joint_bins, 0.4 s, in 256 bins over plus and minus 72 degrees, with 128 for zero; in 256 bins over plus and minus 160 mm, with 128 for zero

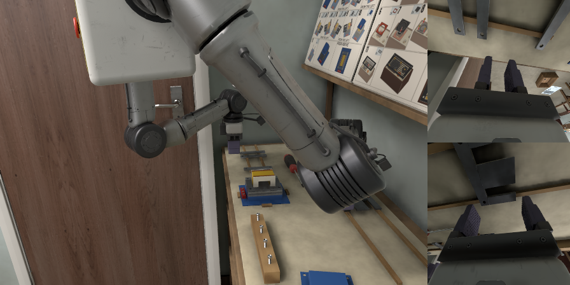R joints 33 19 -61 84 38 -87 70, 465 -90 45, 0 0 -100, -31 -95 0, 77. L joints -7 -4 14 114 -3 -106 -33, 330 299 67, -2 1 -100, -30 -95 0, 26. Torso joints 501. Base. Camera -71 -700 489, 29 89 -34, 94 -33 -5

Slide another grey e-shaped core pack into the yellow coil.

128 128 128 128 128 128 128 209 138 137 135 111 135 135 123 70 128 128 128 128
